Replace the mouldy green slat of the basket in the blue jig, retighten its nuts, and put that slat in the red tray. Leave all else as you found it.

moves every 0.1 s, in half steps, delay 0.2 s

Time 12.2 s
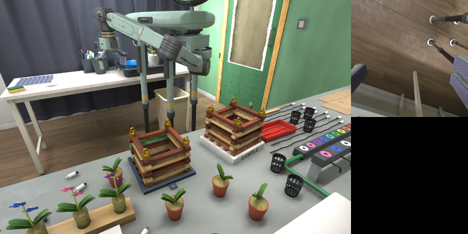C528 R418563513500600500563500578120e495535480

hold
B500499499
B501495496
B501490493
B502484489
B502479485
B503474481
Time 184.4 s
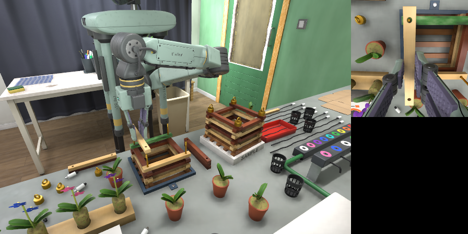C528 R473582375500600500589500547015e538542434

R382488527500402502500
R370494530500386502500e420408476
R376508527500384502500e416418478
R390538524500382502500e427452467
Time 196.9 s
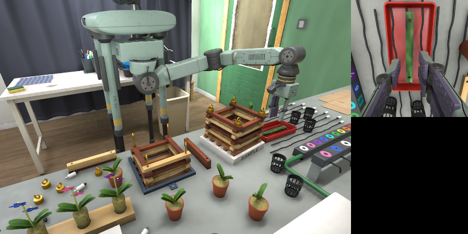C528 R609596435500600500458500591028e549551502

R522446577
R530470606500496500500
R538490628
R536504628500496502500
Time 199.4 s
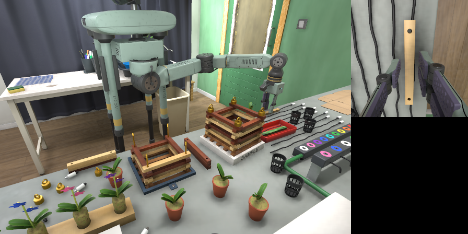C528 R622614483500600500454499589028e542562524

hold
R500500500500500500481
hold
hold
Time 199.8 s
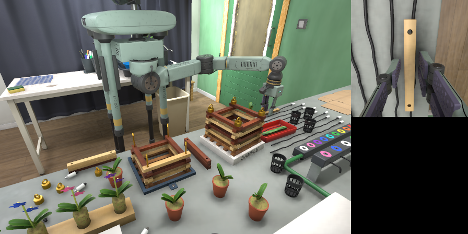C528 R622617483500600500454500589028e542563524

hold
hold
hold
R500500500500500500494
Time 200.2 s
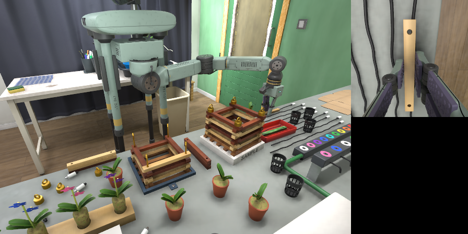C528 R622617483500600500454500589015e542563524

hold
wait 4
R500474500
R500444500
R500412500
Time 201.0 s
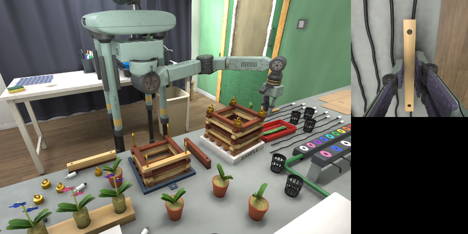C528 R622617483500600500454500589015e542563524

R500398500
R500388500
R496388498
R481398489
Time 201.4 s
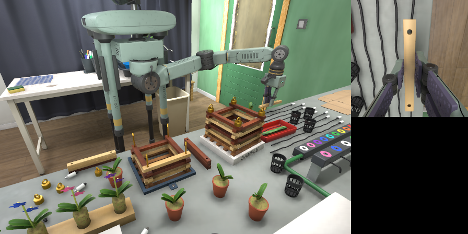C528 R622601484500600500454500589015e542556522

R462412477
R433428459500500500500
R410442445
R395458438
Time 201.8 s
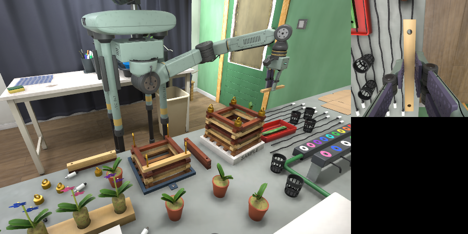C528 R618581481500600500454500589015e540545519

R389468432
R389478432
R387482432
R387486432
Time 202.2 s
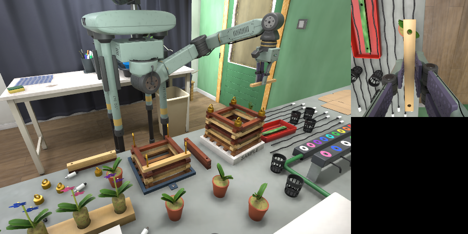C528 R601571471501600501454500589015e534539526

R386490430
R388494430e502496496
R384496429e509500487
R384496429e515500481
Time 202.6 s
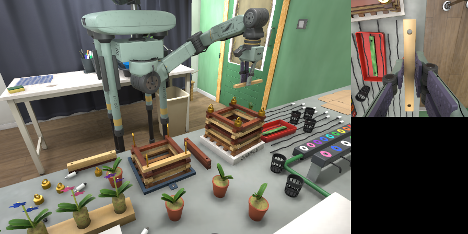C528 R578568457501600501454500589015e530536528

R384498427e522500470
R386500430e527502460
R386502430e530502452
R384502429498498502500e532496439
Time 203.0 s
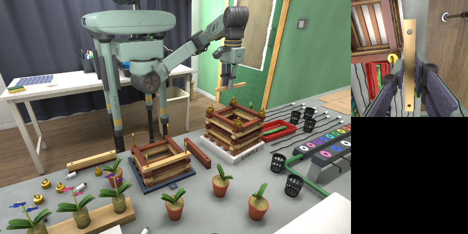C528 R552566441501600501454500589015e533535524

R384502429e536496425
R384504429e540500413
R384506429e531490403
R386508428e528492392
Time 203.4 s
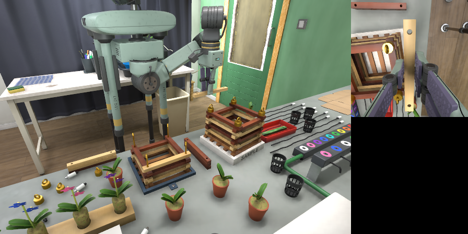C528 R529567427501600501453500588015e539534512

R384510429e519484384
R386516428e511484381
R384520429e502488373
R386528430e502510361
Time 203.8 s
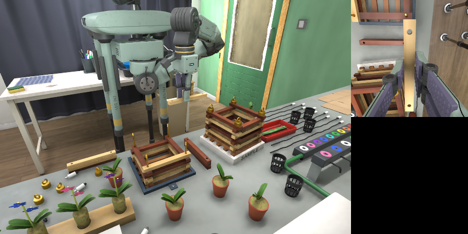C528 R506568413501600501453500588015e544531491

R395536434e496516366
R418550448e497532386
R441556464e500538416
R470546480e505534456
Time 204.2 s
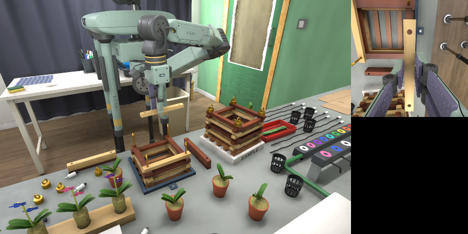C528 R486572401501600501453500588015e544530464

R489528491e505518486
R498512498
hold
hold
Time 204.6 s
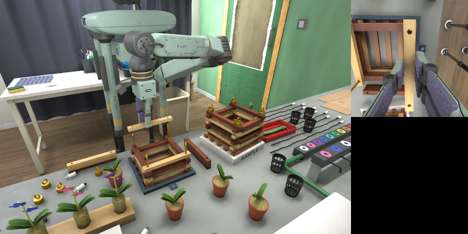C528 R476582395500600500453500588015e544536453

R500500500
hold
R500506500
R498510500
R498512502
R500512500
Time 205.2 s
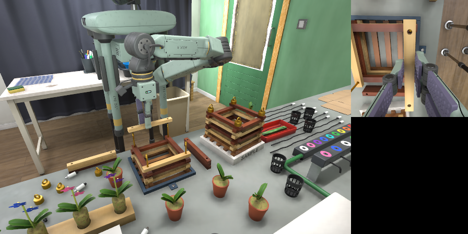C528 R476583395500600500453500588015e544536453

R502512500
R500510500
R500510500
R500510500
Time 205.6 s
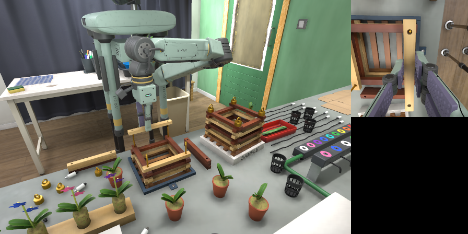C528 R476586395500600500453500588015e545537453

R500512500
R500512500
R500512500
R500510500
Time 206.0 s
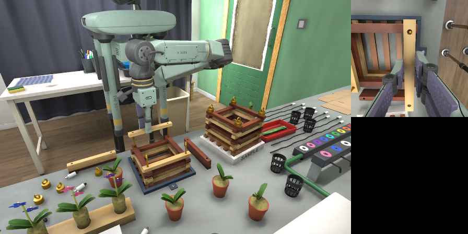C528 R476588395500600500453500588015e545538453

R500510500
R500512500
R500512500
R500512500
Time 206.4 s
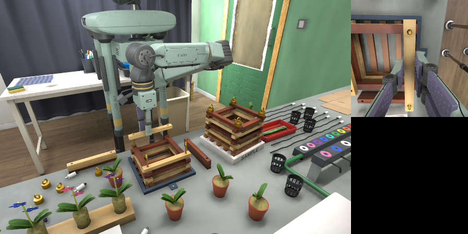C528 R476590395500600500453500588015e545539452

R500510500
R500510500
R500512500
R500512500
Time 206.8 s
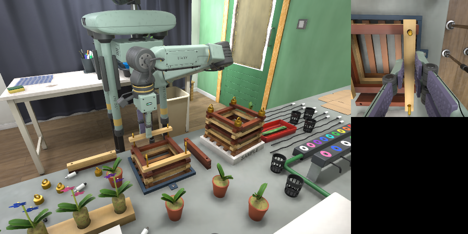C528 R476593395500600500453500588015e546540452

R500512500
R500510500
R500510500
R500512500
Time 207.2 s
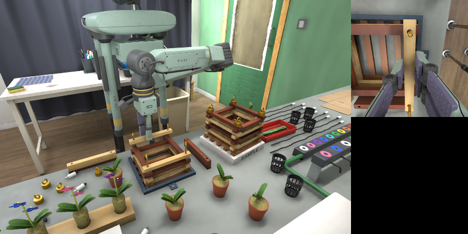C528 R476595395500600500453500588015e546541452

R500512500
R500512500
R500510500
R500510500500500500513
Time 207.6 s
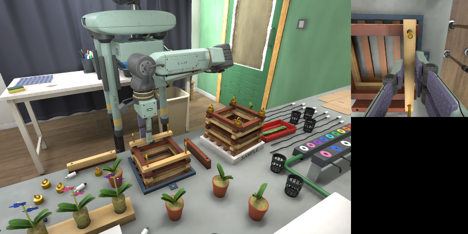C528 R476598395500600500453500588015e546542452

hold
hold
R500500500
hold
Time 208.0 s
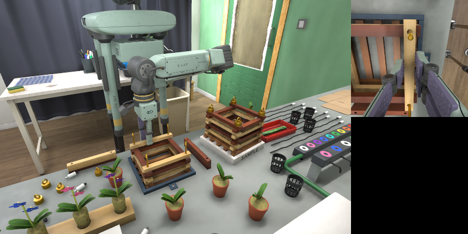C528 R476600395500600500453500588019e546543452

hold
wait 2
R500470500
R500440500
R500416500
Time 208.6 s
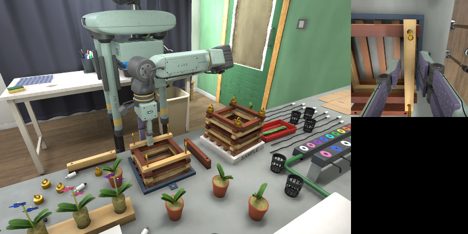C528 R476600395500600500453500588028e546543452

R498416500
R486432497
R467456492502502500500
R437482485e471490436
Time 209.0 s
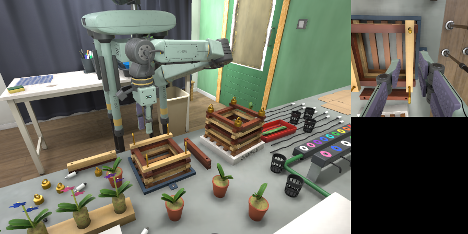C528 R476585395500600500453500588028e544537453

R408502479e461502407
R394518476e450502399
R390526474e442514392
R388534476e436516397
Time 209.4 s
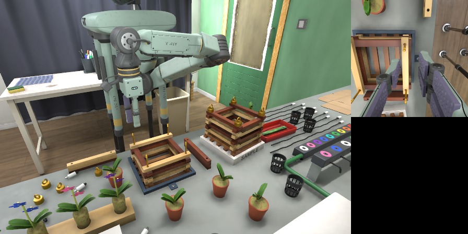C528 R467579393500600500454500589028e538534441

R388540476e428516403
R396544476e429530409
R402550477e430538417
R420558482
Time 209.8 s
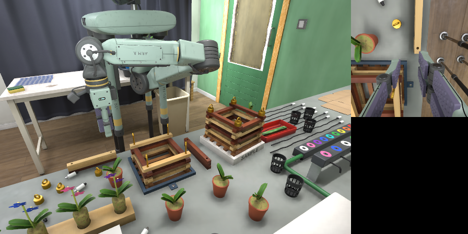C528 R442586387501600501454500589028e525536420

R449556488
R478542496
R492526499
R500512500
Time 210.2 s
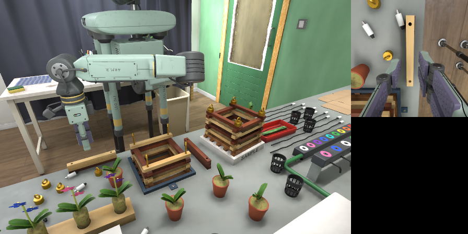C528 R425597384501600501454500589028e512542407

R500504500
hold
hold
R500526498
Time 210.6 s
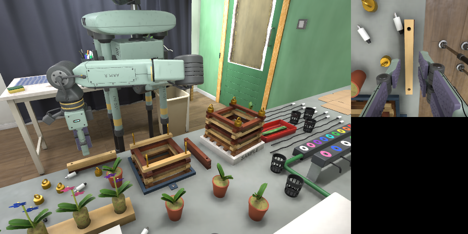C528 R424600384500600500454500589028e512543406

R500550498
R500554500
R500538500
R500520500
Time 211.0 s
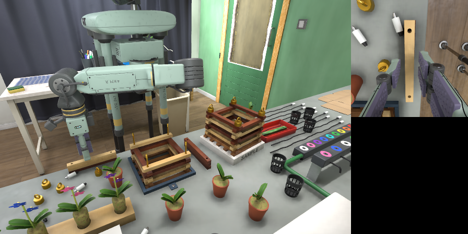C528 R424607383500600501454500589028e512545405

hold
hold
R502498500500500502481
hold
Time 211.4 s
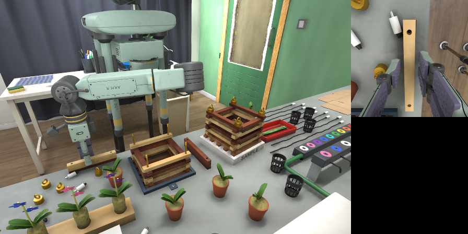C528 R424611383500600500454500589028e512548404

R500500500
hold
hold
hold
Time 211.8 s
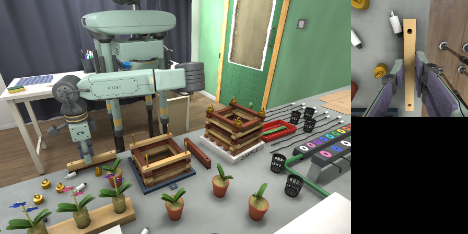C528 R424611383499600501454499589016e513548405

R500500500500500500493
hold
hold
hold
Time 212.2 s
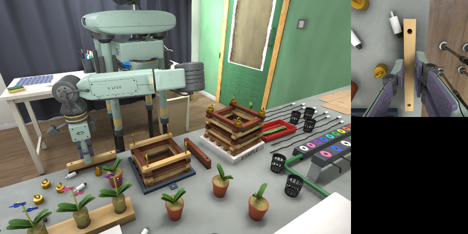C528 R424611383499600501454499589015e513548405

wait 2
R500468500498498498500
R502432500498500498500
R510404499500512500500
R522396498502528500500
R546404495500554500500
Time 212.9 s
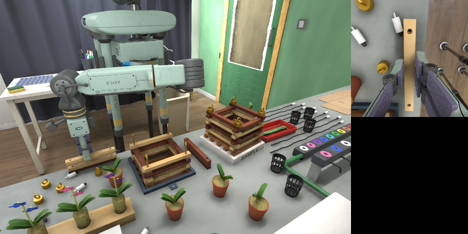C528 R424604383500600499453501588015e512545406

R568412491500578498500
R589434489500592498500
R601454488502596498500e560510548
R611472486500600500500e567496567
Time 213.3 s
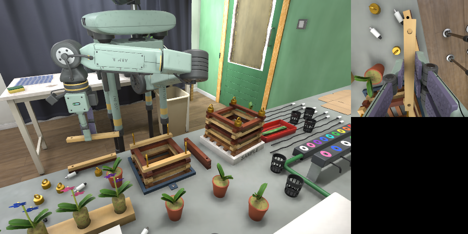C528 R433584382499600499486501599015e517541411

R613482485500600498500e564486575
R607494488500598498500e556488574
R599504488500590498500e547504561
R575518490500570498500e535512543
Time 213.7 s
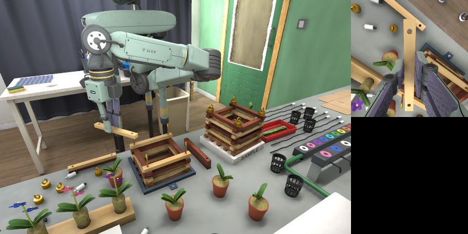C528 R454577380499600500552501586015e530542423

R548532494500546498500e525508532
R520532498500522498500e511502517
R506522500500508500500e507504508
R500512500
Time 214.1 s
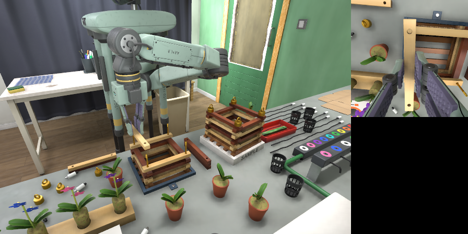C528 R470580378500600500586500550015e538543433

hold
hold
hold
R500502500
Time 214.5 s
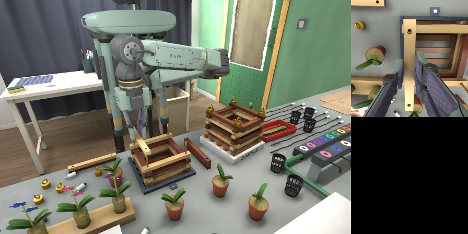C528 R471584378500600500588500547015e539544434

R500506500
R500510500
R500512500
R500512500
R500512500
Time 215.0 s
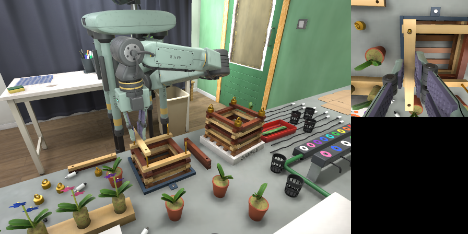C528 R471585378500600500588500547015e539544434

R500512500
R500512500
R500510500
R500510500
